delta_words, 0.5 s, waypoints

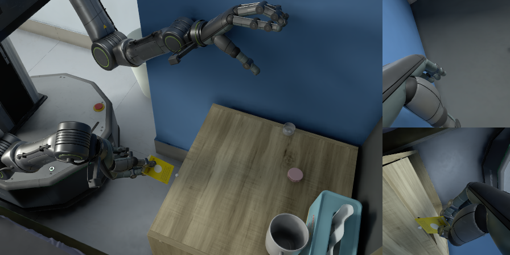R -122 805 489, 87 41 28, -45 89 10, 0, tips 18 43 148, 28 60 149, 8 60 149, -12 49 70, -26 48 64. L 161 491 601, 83 20 -52, -19 98 8, 114, tips 18 13 147, 25 -124 148, 5 -125 149, -15 -125 145, -33 -123 122. Camera 842, 0 79 61, 100 0 0

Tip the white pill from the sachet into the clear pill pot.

R left 3 down 43 away 2 tipnear 7 cw 5 tipright 20t500505499i499497499m499497499r501500500l501500500 L right 0t500500500i500500500m500500500
